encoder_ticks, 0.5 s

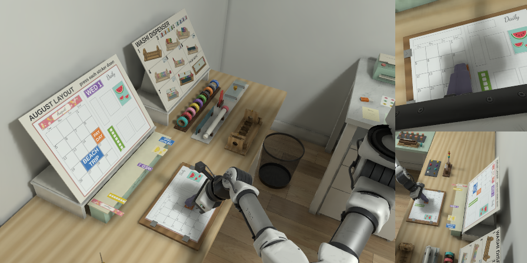R joints -66 87 107 133 138 59 -63, 707 -44 33, 58 -19 -79, -30 -95 0, 0. Torso joints 613. Camera 645 632 908, 6 -76 -65, -99 -14 7
1298,3035,3266,3558,3615,2717,1327,0,613

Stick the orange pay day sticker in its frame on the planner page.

1301,3030,3278,3552,3627,2711,1323,0,613
